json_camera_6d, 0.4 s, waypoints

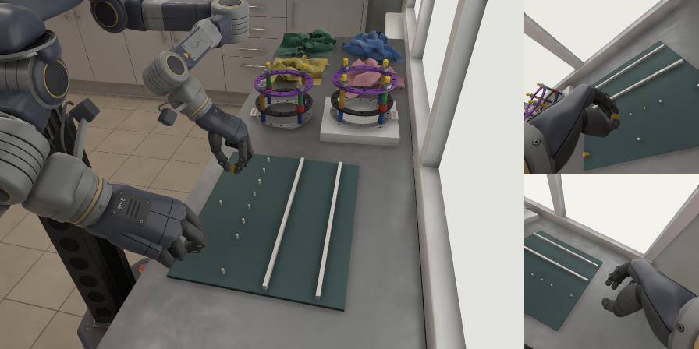R -122 92 556, 10 53 84, 98 7 -16, 24, tips 15 27 125, 24 66 125, 7 67 125, -10 40 66, -22 39 60. L -66 -18 864, 5 79 61, -99 -3 12, 6, tips 16 -37 124, 24 -59 125, 6 -57 125, -10 -42 57, -22 -42 51. Base. Camera 641, -4 -79 -62
{"right": {"position": [-0.122, 0.092, 0.556], "rotation": [0.142, -0.846, 0.514, 0.985, 0.069, -0.158], "gripper": 0.024, "thumb": [0.015, 0.027, 0.125], "index": [0.024, 0.066, 0.125], "middle": [0.007, 0.067, 0.125], "ring": [-0.010, 0.040, 0.066], "little": [-0.022, 0.039, 0.060]}, "left": {"position": [-0.066, -0.018, 0.864], "rotation": [-0.114, 0.611, -0.784, -0.992, -0.031, 0.121], "gripper": 0.006, "thumb": [0.016, -0.037, 0.124], "index": [0.024, -0.059, 0.125], "middle": [0.006, -0.057, 0.125], "ring": [-0.010, -0.042, 0.057], "little": [-0.022, -0.042, 0.051]}, "base": [0.000, 0.000, 0.000]}

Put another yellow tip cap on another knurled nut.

{"right": {"position": [-0.122, 0.092, 0.556], "rotation": [0.142, -0.846, 0.515, 0.985, 0.070, -0.158], "gripper": 0.024, "thumb": [0.015, 0.027, 0.124], "index": [0.024, 0.067, 0.125], "middle": [0.006, 0.067, 0.125], "ring": [-0.010, 0.040, 0.066], "little": [-0.021, 0.039, 0.060]}, "left": {"position": [-0.023, -0.087, 0.923], "rotation": [-0.086, 0.615, -0.784, -0.995, -0.018, 0.096], "gripper": 0.000, "thumb": [0.017, -0.049, 0.121], "index": [0.023, -0.053, 0.123], "middle": [0.006, -0.052, 0.122], "ring": [-0.010, -0.043, 0.056], "little": [-0.021, -0.042, 0.051]}, "base": [0.000, 0.000, 0.000]}
